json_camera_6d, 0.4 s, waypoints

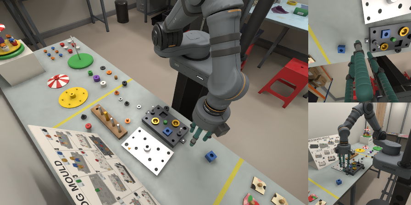R 169 138 609, -4 62 78, -99 -14 6, 53. Base. Camera 657, 3 -63 -78
{"arm": {"position": [0.169, 0.138, 0.609], "rotation": [-0.143, 0.772, -0.620, -0.989, -0.136, 0.059], "gripper": 0.053}, "base": [0.000, 0.000, 0.000]}

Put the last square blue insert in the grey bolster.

{"arm": {"position": [0.239, 0.187, 0.607], "rotation": [-0.444, 0.686, -0.577, -0.895, -0.366, 0.255], "gripper": 0.053}, "base": [0.000, 0.000, 0.000]}
